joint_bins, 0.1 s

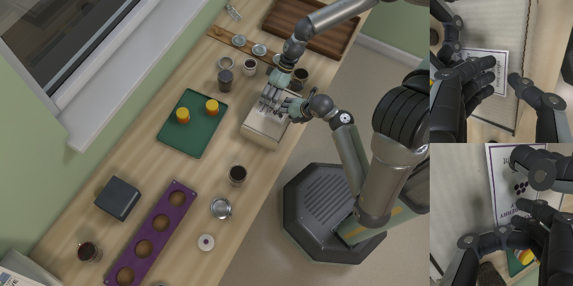R joints 69 2 -111 65 -39 10 43, 477 147 87, -14 49 -86, -32 80 51, 0, tips 0 22 108, 23 27 146, 0 20 144, -23 24 147. L joints -24 11 -29 125 38 -69 8, 384 142 113, 46 -6 -89, -86 -29 -42, 16, tips 0 17 145, 23 -16 146, 0 -16 147, -23 -16 147. Torso joints 871. Base. Camera 57 777 1288, 32 -27 -91, -65 -76 0

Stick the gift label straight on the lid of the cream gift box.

128 129 128 129 129 128 128 0 128 128 128 128 128 128 128 128 128 128 128 128 129 135 119 132 141 128 125 42 128 131 128 128 126 128 128 125 128 128 126 128 128 128 128 128
